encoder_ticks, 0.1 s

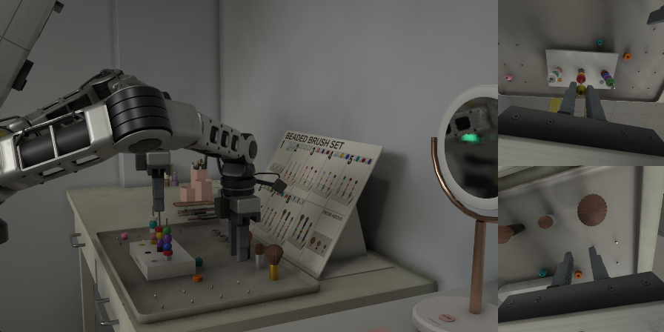R joints 113 24 -122 80 -64 73 40, 516 -141 811, 0 0 -100, 10 -99 0, 29. L joints 119 14 -103 99 -63 82 -104, 379 -3 889, 0 0 -100, -7 -100 0, 17. Torso joints 241. Base. Camera 227 -1116 1147, 30 94 -16, 95 -30 0
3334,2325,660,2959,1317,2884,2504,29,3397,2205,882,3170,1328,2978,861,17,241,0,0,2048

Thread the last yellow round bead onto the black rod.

3334,2325,660,2959,1317,2884,2505,29,3364,2208,859,3196,1287,2935,880,12,241,0,0,2048
